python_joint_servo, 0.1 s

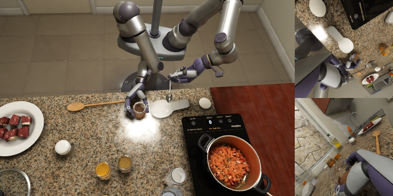R joints -36 56 99 49 -63 42, 643 50 48, 81 54 -24, 56 -83 0, 53, tips 17 15 137, 25 84 138, 5 85 138, -15 89 134. L joints 0 14 89 34 62 99, 517 162 216, 39 -92 0, 5 2 100, 0, tips 16 -45 136, 23 -59 137, 6 -58 137, -11 -28 71. Camera 1029 120 945, -47 -5 -88, -21 98 6
right.servo_j([-0.631, 0.973, 1.726, 0.864, -1.108, 0.737])
right.gripper.move(0.053)
right.move_thumb(0.017, 0.015, 0.137)
right.move_index(0.025, 0.084, 0.138)
right.move_middle(0.005, 0.085, 0.138)
right.move_ring(-0.015, 0.089, 0.134)
left.servo_j([-0.005, 0.252, 1.545, 0.587, 1.089, 1.735])
left.gripper.move(0.000)
left.move_thumb(0.016, -0.045, 0.136)
left.move_index(0.023, -0.059, 0.137)
left.move_middle(0.006, -0.058, 0.137)
left.move_ring(-0.011, -0.028, 0.071)

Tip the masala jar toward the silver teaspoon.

right.servo_j([-0.636, 0.952, 1.723, 0.878, -1.094, 0.715])
right.gripper.move(0.038)
right.move_thumb(0.018, 0.032, 0.135)
right.move_index(0.024, 0.073, 0.136)
right.move_middle(0.005, 0.079, 0.136)
right.move_ring(-0.015, 0.088, 0.134)
left.servo_j([-0.008, 0.254, 1.528, 0.575, 1.114, 1.753])
left.move_thumb(0.016, -0.058, 0.132)
left.move_index(0.022, -0.050, 0.134)
left.move_middle(0.005, -0.054, 0.135)
